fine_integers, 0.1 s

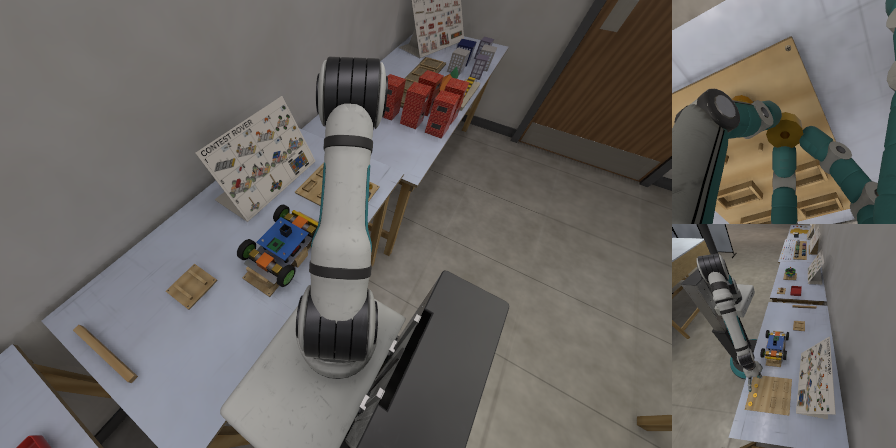R 324 -476 941, 1 0 -100, 98 20 1, 20, tips 0 -17 146, 93 -30 143, 11 15 146, -10 15 146, -91 -30 144. Base. Camera -18 122 1735, 32 -49 -81, -83 -55 0
32385,-47603,94070,19779,24315,45,2014,0,-1703,14585,9315,-3046,14322,1145,1542,14645,-1032,1471,14612,-9103,-2980,14441,0,0,0

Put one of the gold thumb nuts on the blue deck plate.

33214,-46180,98405,18714,25220,77,551,0,-554,13963,8978,-2900,14516,483,642,14121,-363,629,14066,-8987,-2930,14499,-14,-23,-1
